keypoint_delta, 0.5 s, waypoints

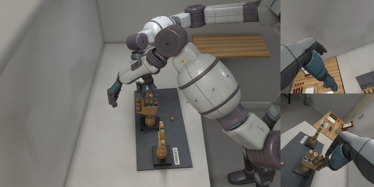R -39 944 987, -3 100 -2, -2 -2 -100, 1, tips 21 43 152, 24 73 154, 9 56 79. L -52 647 655, 0 100 0, 99 0 13, 119, tips 22 14 152, 30 -130 154, 6 -130 154. Base. Camera 1215, -4 69 72, 100 5 0

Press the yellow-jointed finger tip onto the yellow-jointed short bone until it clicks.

R499509500500499495501500504t503517495i503481493m500500500 L499500500 B500500500
